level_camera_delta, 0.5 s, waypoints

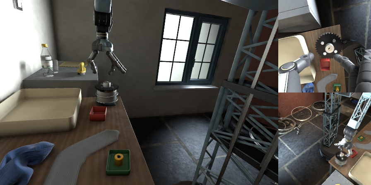R -197 193 828, 1 100 -1, 100 -1 2, 63, tips 0 -47 176, 30 122 159, 0 40 178, -30 122 159. Base. Camera 400, 3 35 94, 100 -8 0

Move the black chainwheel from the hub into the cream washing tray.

R499504500500500501495t500505500i500501499m500500500r500501499 B500500500
